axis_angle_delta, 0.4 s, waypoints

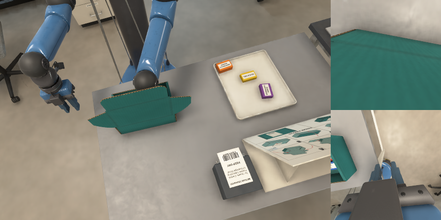R 435 -271 112, 14 1 -99, 1 -100 0, 28. L 483 30 18, 0 0 -100, 0 -100 0, 78. Base. Camera 862 73 805, -43 0 -90, 19 98 -10

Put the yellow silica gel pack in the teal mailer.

right position: 0.1 0.0 0.0
left position: 0.0 0.1 2.7; rotation: -0.90 -0.33 -0.27 0.1; gripper: 8.8
base: 0.0 0.0 0.0
